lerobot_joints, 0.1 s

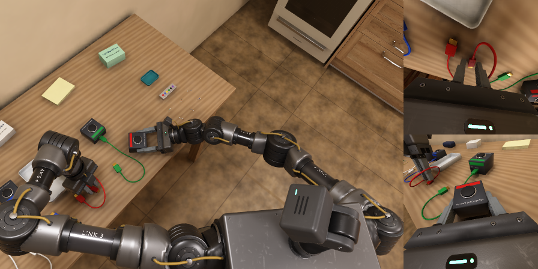R joints 63 -18 -90 49 -18 13 -122, 504 354 28, 0 94 -34, 100 0 0, 65. L joints 120 81 -134 106 -77 16 -8, 340 525 26, -14 -23 -96, 86 -51 0, 23. Torso joints 658. Camera -19 357 1172, 42 -18 -89, -12 -98 15
{"right_j1.pos": 63.5, "right_j2.pos": -18.4, "right_j3.pos": -90.3, "right_j4.pos": 48.9, "right_j5.pos": -17.9, "right_j6.pos": 12.7, "right_j7.pos": -122.1, "right_grip.pos": 59, "left_j1.pos": 119.9, "left_j2.pos": 80.6, "left_j3.pos": -134.5, "left_j4.pos": 105.6, "left_j5.pos": -76.5, "left_j6.pos": 16.1, "left_j7.pos": -8.1, "left_grip.pos": 21, "t1.pos": 658.1}

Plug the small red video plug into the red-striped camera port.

{"right_j1.pos": 63.5, "right_j2.pos": -18.5, "right_j3.pos": -90.3, "right_j4.pos": 48.8, "right_j5.pos": -17.9, "right_j6.pos": 12.7, "right_j7.pos": -122.1, "right_grip.pos": 50, "left_j1.pos": 118.2, "left_j2.pos": 79.6, "left_j3.pos": -134.8, "left_j4.pos": 101.3, "left_j5.pos": -76.0, "left_j6.pos": 21.4, "left_j7.pos": -11.3, "left_grip.pos": 21, "t1.pos": 658.1}
